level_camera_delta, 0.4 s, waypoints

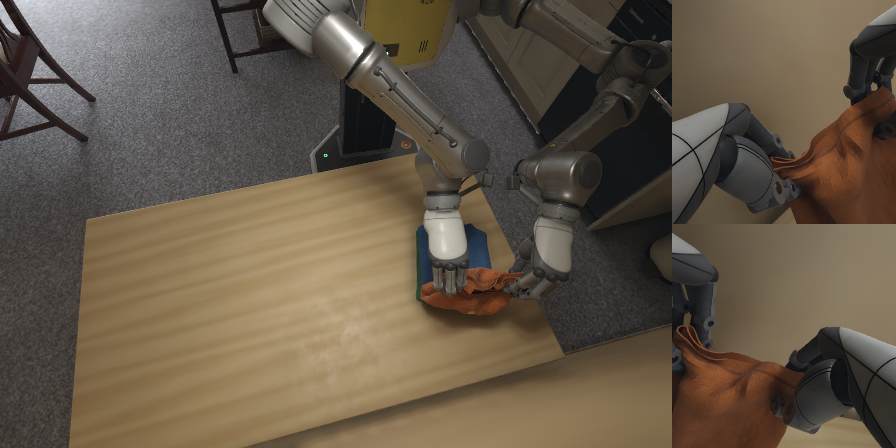R 227 673 215, 15 92 -36, -10 -35 -93, 6, tips 18 45 132, 24 66 135, 6 68 135, -11 62 131. L 347 674 201, -22 92 -32, 10 35 93, 5, tips 16 -35 135, 27 -56 136, 6 -58 138, -11 -51 132. Base. Camera 871, 0 89 45, 100 0 0

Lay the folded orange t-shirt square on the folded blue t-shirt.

R514573626458507501494t501512495i499490497m500494498r500500500 L513573627459493508495t503475491i495515494m499511494r500500500 B500500500
